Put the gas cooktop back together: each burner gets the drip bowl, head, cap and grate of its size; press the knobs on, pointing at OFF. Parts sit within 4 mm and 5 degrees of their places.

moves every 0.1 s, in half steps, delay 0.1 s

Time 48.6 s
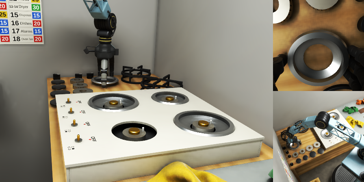C517 R463581569500600501495499600133t500420677i530573679m500576678r470573679e427438486

Rt500510502r500497501
Rt500511501i500494500m500489501r500494500
Rm500487502
Rt500511501i500495500r500495500
R501496498
R501484498
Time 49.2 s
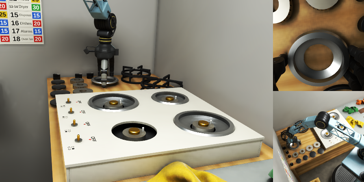C517 R463581569500600501495499600130t500422677i530570679m500576678r470569679e427438486

R501468496
R505448476
R510436451
R518438422
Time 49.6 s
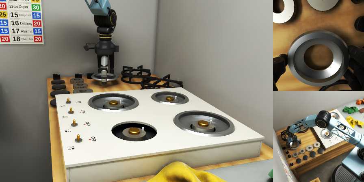C517 R464574566500600501495499600130t500422677i530570679m500576678r470569679e427429481

R522452402
R523468392
R524474388
R524478386
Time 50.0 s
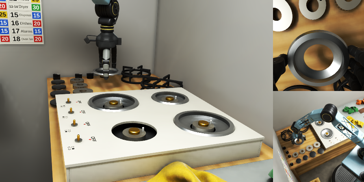C517 R468565546501600502495498600130t500422677i530570679m500576678r470569679e429414467

R526482389
R526486389e508456442
R524488386e508458442
R524488386e509462440
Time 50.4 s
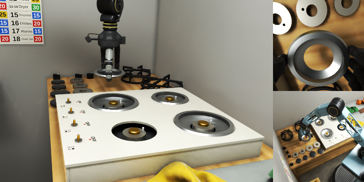C517 R473562523501600502495498600130t500422677i530570679m500576678r470569679e431405455

R524490386
R524494386
R526494389
R526494387
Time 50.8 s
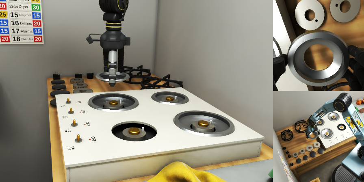C517 R478560500500600502495498600130t500422677i530570679m500576678r470569679e434398442

R524494386
R524496386
R524496386
R526498387
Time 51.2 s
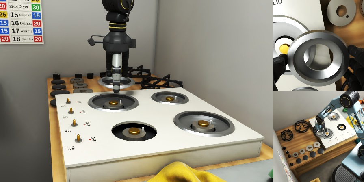C517 R484559477500600502495498600130t500422677i530570679m500576678r470569679e437393428

R526498387
R526500387
R524500386
R524502386
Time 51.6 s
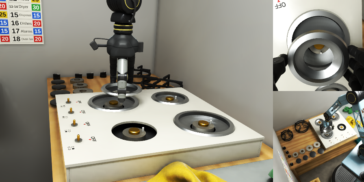C517 R489559454500600502495498600130t500422677i530570679m500576678r470569679e440390415

R524502388
R524502386
R524502386
R526504387
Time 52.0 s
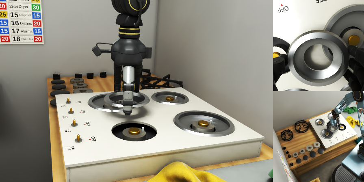C517 R494559430500600502495498600130t500422677i530570679m500576678r470569679e442389402

R523508390
R521508406
R515508427
R509504461
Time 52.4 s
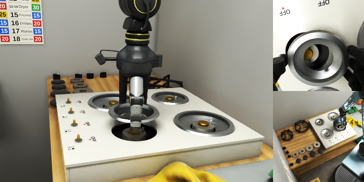C517 R499561410500600502495498600130t500422677i530570679m500576678r470569679e445390390

R502500486
R500498500
hold
R500502500
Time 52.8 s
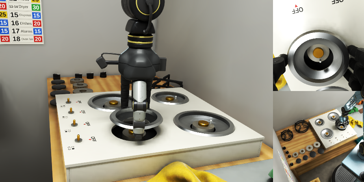C517 R500561406500600502495498600130t500422677i530570679m500576678r470569679e445390390

R496512499498500499500
R494524500
R494526500499500498500
R498522501t500508501i500497500m500492501r500497500
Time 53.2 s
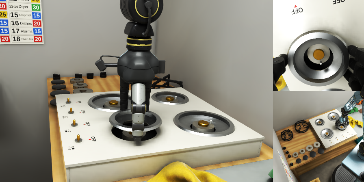C517 R499564406500600501495499600130t500422677i530570679m500576678r470569679e448392391

Rt500503500i500499500m500497500r500499500
R500504500t500500501i500501500m500501500r500501500
Rt500500501
Rt500500501i500501500m500501500r500501500
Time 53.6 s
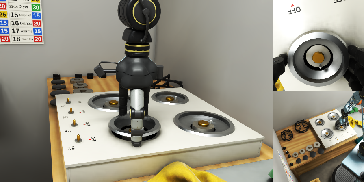C517 R499567406501600501495499600133t500421676i530570678m500577678r470570679e449393391

Rt500499500i500502500m500501500r500502500
Rt500497499i500504500m500503500r500504500
Rt500493499i500511500m500506500r500509500
Rt500492499i500514500m500506501r500510500
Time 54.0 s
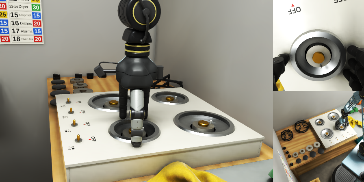C517 R499567406501600501495499600137t500419676i530573678m500579678r470573679e449393392

Rt500493499i500512499m500502500
Ri500502499m500499500
Rt500501500i500497500
R500498500
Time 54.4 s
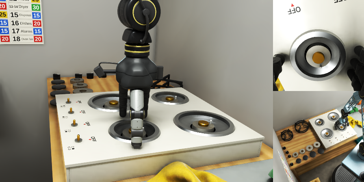C517 R499567406501600501495499600148t500412675i530585678m500582678r470582679e449393392

R500492500t500503500
R500484500r500500499
R500474500t500501500
R500470500
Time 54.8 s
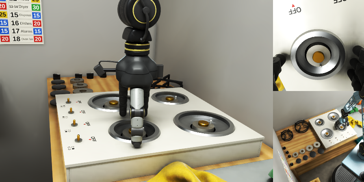C517 R499565406501600501495499600144t500415675i530583678m500582678r470582678e447391391

R500480500
R500492500
hold
hold
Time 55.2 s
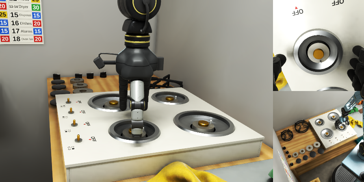C517 R499561406501600501495499600144t500415675i530583678m500582678r470582678e444390391

R491492523500502500500t500502500i500498500m500497500r500497500
R480486548500504500500t500506500i500494500m500494500r500494500
R465486577499508502500t500509500i500492500m500491500r500491500
R456492596499512502500t500510500i500490500m500490500r500490500
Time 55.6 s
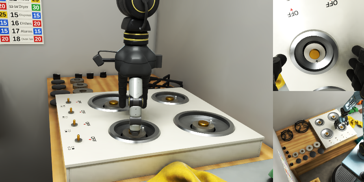C517 R496559412501600501497499600135t500419676i530578678m500577678r470577678e442388396

R456498604500516500500t500509500i500490500m500490500r500490500
R453500605500516500500t500507500i500489500m500490500r500489500e475496578
R453500605500518500500t500506500i500489500m500489500r500489500
R455502606500518500500t500507500i500489500m500489500r500489500
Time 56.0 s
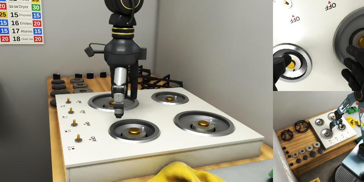C517 R487559433501600500508500600113t500429676i530565678m500565678r470564678e436387412

R456504604502520501500t500508500i500489500m500489500r500489500
R454504603502520501500t500509500i500490500m500494500r500494500
R454504603502520501500t500509500i500495500m500495500r500494500
R453504605499522502500t500510500i500496500m500496500
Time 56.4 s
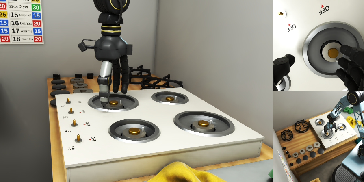C517 R477560455501600500523500597093t500437676i530553678m500554678r470553678e430388426

R456506604499522502500t500501500i500499500m500499500r500499500
R456508604500522500500t500501500i500496500m500497500r500497500
R454508603502522501500i500499500m500499500r500499500
R453508605502522501500t500504500
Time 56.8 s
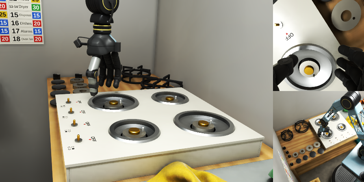C517 R468561476501600499538500593086t500442676i530550678m500551678r470550678e424391440

R456508604502522501500t500505500
R456510604500520500500t500505500
R454510603500520500500t500502500i500499500m500498500r500499500
R454512603502518501500t500506500i500497500m500496500r500496500
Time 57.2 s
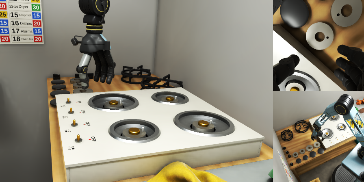C517 R458563497500600499552501586081t500446676i530550678m500550678r470550678e417395453

R456512604502518501500t500502500i500501500m500500501r500501500
R456512602502516501500t500501500i500501500m500501500r500501500
R454514603500514500500e457534563
R454516603500514500500e457538563
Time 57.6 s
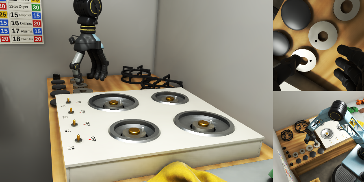C517 R449565518500600500562501579078t500449676i530549678m500549678r470549678e409402466

R454520601500510500500e462542560
R457522598502506499500e468542555
R464522583
R472520563
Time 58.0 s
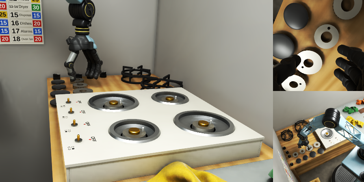C517 R440570539500600499567500574078t500448676i530549678m500550678r470549678e402411478

R486514533502500501500
hold
hold
hold
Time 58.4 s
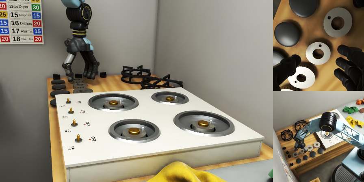C517 R437572545500600500567500574078t500448676i530549678m500550678r470549678e401413480

R498518499
R498536501
R498544499
R500538500t500502500i500498500m500498500r500498500
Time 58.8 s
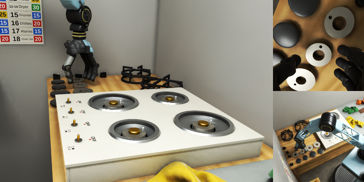C517 R437577545500600500567500574078t500448676i530549678m500550678r470549678e402417482

R501524498t500505500i500495500m500495500r500495500
R500512500t500508500i500491500m500491500r500491500
Rt500511500i500489500m500489500r500489500
Rt500507500i500495500m500494500r500495500
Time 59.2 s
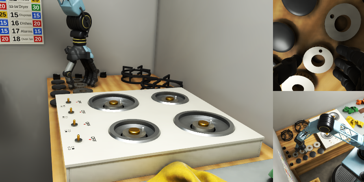C517 R437581545500600500567500574067t500454676i530543678m500544678r470543678e403419484

Rt500503499i500501500m500499500r500501500
Rt500507498i500500499m500496499r500500499
Rt500512497i500496499m500493499r500497499
Rm500492499
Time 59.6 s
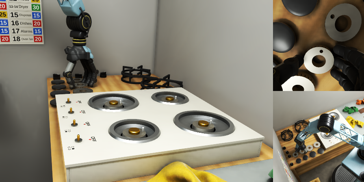C517 R437581545500600500567500574064t500457676i530540678m500544678r470540677e403419484

Rt500513498i500494500m500488499r500494500
Rm500486498r500495500
Ri500496500m500485498r500496500
Rt500512498i500496499m500482498r500496500
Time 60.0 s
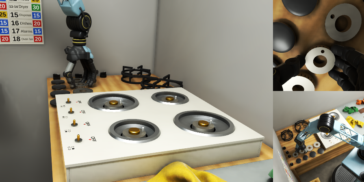C517 R437581545500600500567500574063t500459675i530535678m500545678r470534677e403419484

R500498500t500513498r500497500
R502486499500502500500
R506470495500506500500
R519448485500516500500
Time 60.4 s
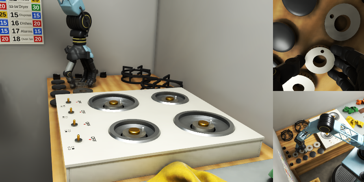C517 R437579545500600500568500573062t500459675i530534677m500545679r470533677e402417483

R537434471500526500500
R561436455500538500500
R577448443499546502500
R587462437499554502500
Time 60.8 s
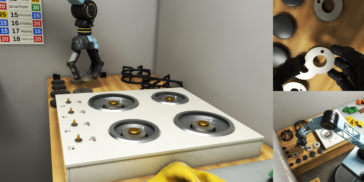C517 R448566537500600501584500554062t500459676i530534677m500545679r470533677e404409475

R589468436498558499500
R588474434498560499500
R588480434500564500500
R590486432500566500500
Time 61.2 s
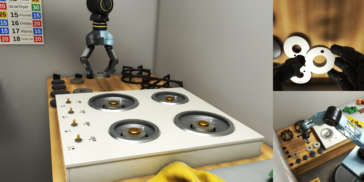C517 R466561524500600500599500514062t500459676i530534677m500545679r470533677e408406470

R592488433498568499500
R590488432498568499500e521508498
R592492433500568500500e525512499
R590494432500566500500
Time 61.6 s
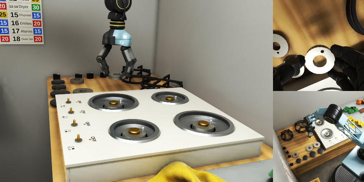C517 R485559510500600500594500466062t500459676i530534677m500545679r470533677e414407469

R590496432500564500500
R590496432498560499500
R593500431499556498500
R592502433501552498500
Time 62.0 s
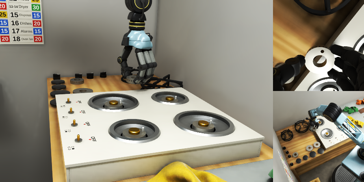C517 R503558496500600500570500429062t500459676i530534677m500545679r470533677e422411469

R592502435500546500500
R591504430500536500500
R588506434501526498500
R575508442501514498500
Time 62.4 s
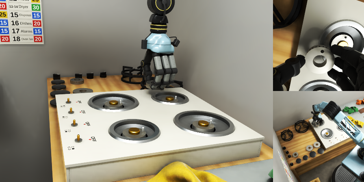C517 R522560483500600500549500413062t500459676i530534677m500545679r470533677e433417466

R558508458
R531506478
R510502493
hold
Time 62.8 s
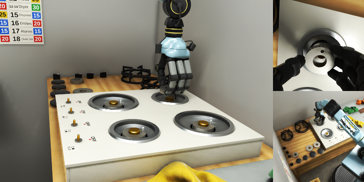C517 R530561477500600500547500412062t500459676i530534677m500545679r470533677e439419464

hold
R503512497496502499500
R506526493494502500500
R506530495
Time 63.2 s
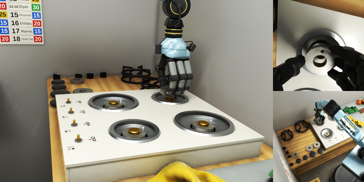C517 R530563476500600498546498411062t500459676i530534677m500545679r470533677e440422466

R503524497t500510499i500498500m500487498e505518512
R501512498t500503500i500499500m500496500r500499500
R498506499t500499500i500501500m500501500r500501500
R501498498
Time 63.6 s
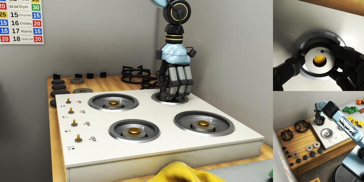C517 R531567476500600497546498411064t500458676i530534677m500546679r470534678e441424467

R501492496i500501500r500501500
R501488496t500499500i500502500m500501500r500502500
R501484498t500497500i500503500m500503500r500504500
R501478498t500494500i500509500m500506500r500509500
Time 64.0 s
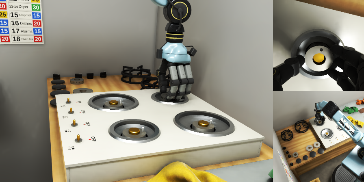C517 R531565476500600497546498411067t500457676i530536677m500547679r470536677e440423467

R500476500t500494500i500511501r500511501
R500482500t500495500m500503500
Rm500500499r500505500
Rm500498499
